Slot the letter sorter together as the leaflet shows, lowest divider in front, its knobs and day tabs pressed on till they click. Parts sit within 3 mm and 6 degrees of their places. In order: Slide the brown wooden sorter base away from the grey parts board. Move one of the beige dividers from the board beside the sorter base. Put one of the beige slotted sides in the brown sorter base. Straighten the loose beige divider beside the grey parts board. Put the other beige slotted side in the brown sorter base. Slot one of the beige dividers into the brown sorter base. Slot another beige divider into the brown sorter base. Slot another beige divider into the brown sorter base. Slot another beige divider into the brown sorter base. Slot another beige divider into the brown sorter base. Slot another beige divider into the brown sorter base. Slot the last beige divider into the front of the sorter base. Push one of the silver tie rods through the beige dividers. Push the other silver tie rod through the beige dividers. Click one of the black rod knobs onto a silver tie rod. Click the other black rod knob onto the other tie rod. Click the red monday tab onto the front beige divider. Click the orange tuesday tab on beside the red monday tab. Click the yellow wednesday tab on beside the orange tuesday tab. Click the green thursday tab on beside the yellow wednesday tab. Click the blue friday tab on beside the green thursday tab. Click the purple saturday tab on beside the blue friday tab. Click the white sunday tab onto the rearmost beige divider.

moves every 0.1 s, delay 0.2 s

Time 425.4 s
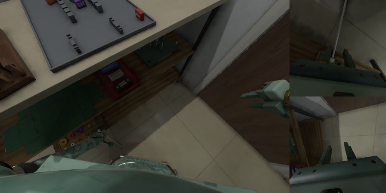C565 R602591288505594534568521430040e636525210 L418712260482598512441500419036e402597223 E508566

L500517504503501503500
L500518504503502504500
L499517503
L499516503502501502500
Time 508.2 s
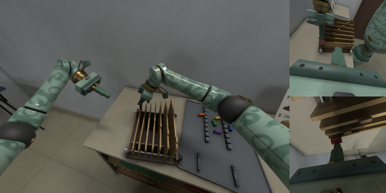C541 R493603350459591505486499401000e572559302 L458577338582550473469500405000e400573286 E500542

R535479509499499493500
R550481512499498491500
R559484514499497489500e520477499
R563487513498497488500e519479498
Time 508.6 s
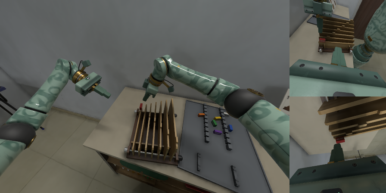C541 R503596353465594504487500401000e575553303 L458577338582550473469500405000e400573286 E500542

R564491512498498487526
R565496508499498487500
R567501504499497487500
R566507499499497487500
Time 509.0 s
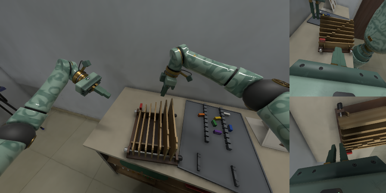C541 R529591358481598501491499400025e584544302 L458577338582550473469500405000e400573286 E500542

R566512495499498487500
R564517490499498487500
R561521486499497488500
R558525485499497488500
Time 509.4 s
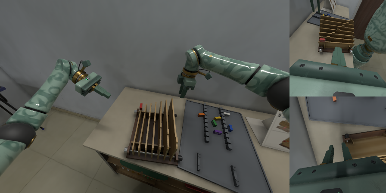C541 R556595358499600499495499400026e595539298 L458577338582550473469500405000e400573286 E500542

R555529485499498489500
R544533488500499491500
R533534491500499493500
R518527495500499496500
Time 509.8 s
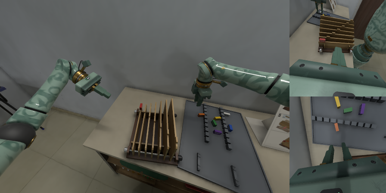C541 R580606352515599498498499400026e606541291 L458577339582550473469500405000e400573286 E500542

R507518498
R501509499
hold
hold
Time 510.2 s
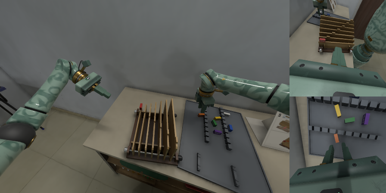C541 R586616350519598499499499400026e609545289 L458577338582550473469500405000e400573286 E500542

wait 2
R501505500
R503511500
R504517500501501499500
R504520501e498515499
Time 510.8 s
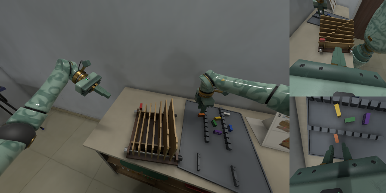C541 R586617350519598499499499400026e609546289 L458577339582550473469500405000e400573286 E500542

R504521500
R504519500
R504515500
R503512499
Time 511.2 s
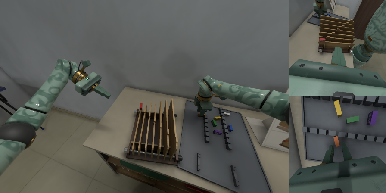C541 R588625350520598499498499400026e608551289 L458577338582550473469499405000e400573286 E500542

R502506499
hold
R500499500
R500499500500500500474
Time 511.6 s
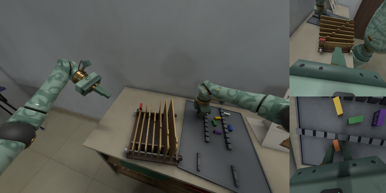C541 R589631350520598499498500400026e608554288 L458577338582550473469500405000e400573286 E500542

hold
hold
hold
hold
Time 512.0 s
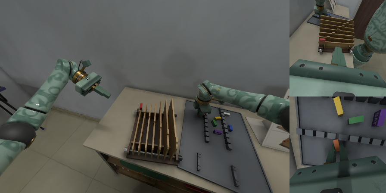C541 R589630350520598499498500400012e608554288 L458577338582550473469500405000e400573286 E500542

hold
R500493499
R498485500
R492473504499497500500
R483464508498492500500
R470460515496486501500
R459462520495482501500
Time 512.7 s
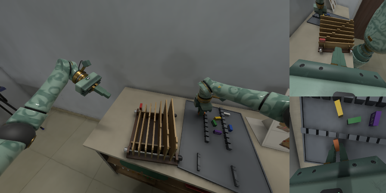C541 R588625351520598499500499400012e608551289 L458577338582550473469500405000e400573286 E500542

R453465523494479501500
R450468523494477500500
R447470520494476500500
R445472516494475500500
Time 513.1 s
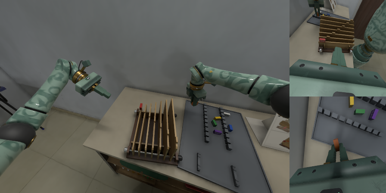C541 R573609359519598497524493403012e596542297 L458577338582550473469500405000e400573286 E500542

R443474509494474499500
R442478502493473498500
R442483492493473497500
R443487483494473497500
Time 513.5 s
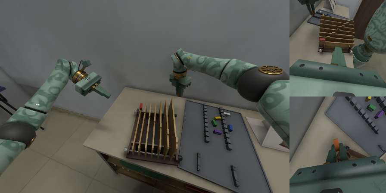C541 R550598366521598495556484419012e573535305 L458577338582550473469499405000e400573286 E500542

R446493473494474496500
R448497467494475496500
R449501463495476496500e478497498
R453503463496477496500e478500498
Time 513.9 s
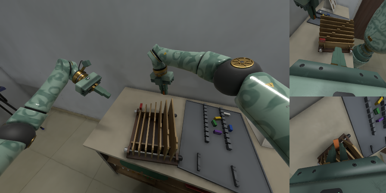C541 R527592360527596495581474448012e556531305 L458577338582550473469500405000e400573286 E500542

R457507464496479496500
R464509470497483496500
R476511481498489497500
R488511490499494499500
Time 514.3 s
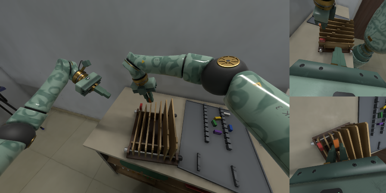C541 R506594345534594500592466479012e546530304 L458577338582550473469500405000e400573286 E500542

R497507497
R500503499
hold
hold
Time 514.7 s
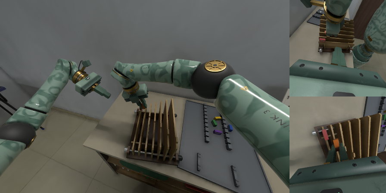C541 R500598340537593502593464490012e541532303 L458577338582550473469499405000e400573286 E500542

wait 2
R500504499
R499509499499499499500
R499511499
R500509500
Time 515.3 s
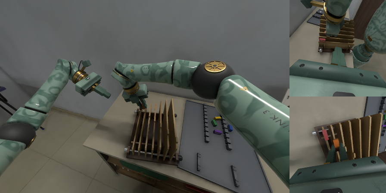C541 R500599340536593502593464490012e541532303 L458577339582550473469500405000e400573286 E500542

R500506500
R500504499
R502502498
R504501497
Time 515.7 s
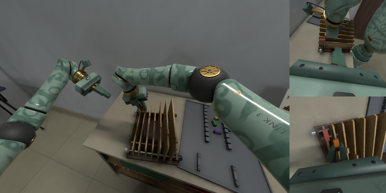C541 R499603340537593501592463491012e540535303 L458577338582550473469500405000e400573286 E500542

R505500496
R506500496501500501500
R504501496503501507500
R504502497504501513500
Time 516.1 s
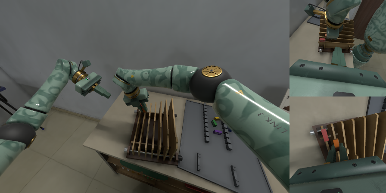C541 R501604339537593502593463491012e542535303 L458577338582550473469500405000e400573286 E500542

R504503497506501517500
R503503497508501517500
R502505497508501516500e541518500
R501505498508500513500
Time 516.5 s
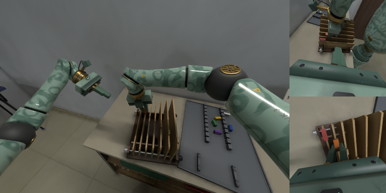C541 R501604338521597509597480489012e555536306 L458577338582550473469500405000e400573286 E500542

R499504499505500508500
R498502500
R497500500
hold
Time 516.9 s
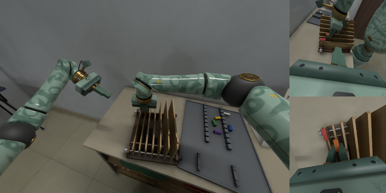C541 R501606338503598520599500487012e568542306 L458577339582550473469500405000e400573286 E500542

R500499500
hold
R500500500
R500503500
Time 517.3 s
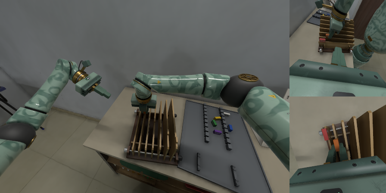C541 R501606339503598520599500487012e567542306 L458577339582550473469500405000e400573286 E500542

R500507499
R500509499
R501512499
hold
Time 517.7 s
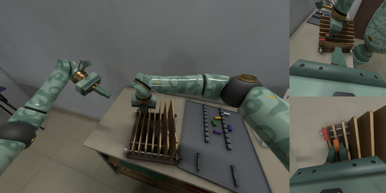C541 R500606339503598521599500487012e567543306 L458577339582550473469500405000e400573286 E500542

hold
R501508499
R501504499
R501501499
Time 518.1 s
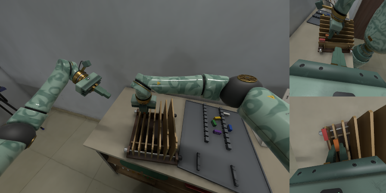C541 R500607339503598521599500487012e567543306 L458577339582550473469500405000e400573286 E500542

R501498499
R501497499
hold
hold
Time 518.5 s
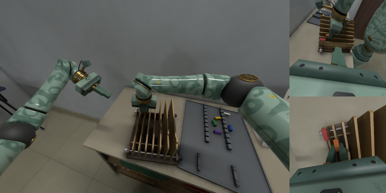C541 R501606338503598520599500487012e567542306 L458577338582550473469499405000e400573286 E500542

hold
hold
R500498499500500500510
hold
R500499500
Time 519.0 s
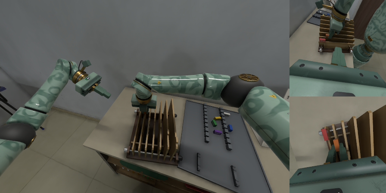C541 R501606338503598520599500487013e567542306 L458577339582550473469500405000e400573286 E500542

R500500500
R500497499
R500491499
R500481499
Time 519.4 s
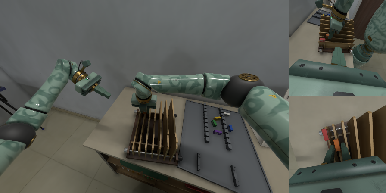C541 R501606339503598520599500487022e567542306 L458577339582550473469500405000e400573286 E500542

R500469500
R507460500499502500500
R521455500499507500500e516475497
R537461500498513500500
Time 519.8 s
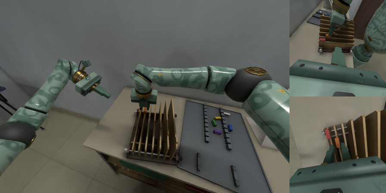C541 R501596339503598520599500487022e568537306 L458577339582550473469500405000e400573286 E500542

R550477501497517501500
R558490502497520501500
R561499502497521501500
R562504502496521501500
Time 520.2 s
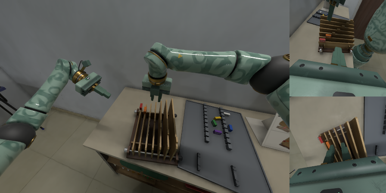C541 R517583339505598517595500468022e579529303 L458577339582550473469500405000e400573286 E500542

R561508502496521501500e543510481
R560511502497521501500
R560513502498521501500
R559515502498520502500
